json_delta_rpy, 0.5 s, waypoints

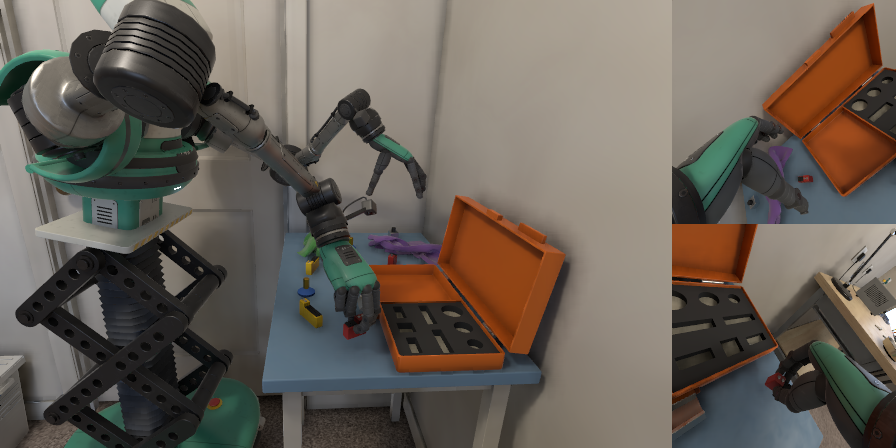R 512 -213 821, -1 -1 -100, 62 -78 0, 11, tips 16 35 124, 23 62 125, 7 60 126, -10 42 56, -22 41 51. L 588 98 977, 0 0 -100, -100 0 0, 96, tips 15 12 123, 21 -106 124, 4 -106 125, -13 -107 122, -28 -104 102. Base. Camera 509 -767 1175, -6 95 -31, 100 8 3

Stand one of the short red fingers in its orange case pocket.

{"right": {"position": {"x": 24.9, "y": -1.2, "z": 11.1}, "rotation": {"roll": 0.5, "pitch": 0.0, "yaw": 15.4}, "grip": 0.00, "thumb": {"thumb_x": 1.3, "thumb_y": 15.3, "thumb_z": -5.0}, "index": {"index_x": -1.0, "index_y": -6.6, "index_z": -1.9}, "middle": {"middle_x": -0.6, "middle_y": -8.1, "middle_z": -3.5}, "ring": {"ring_x": -0.6, "ring_y": 1.0, "ring_z": -0.3}, "little": {"little_x": 0.3, "little_y": 0.0, "little_z": -0.1}}, "left": {"position": {"x": 0.1, "y": 0.0, "z": -0.1}}}
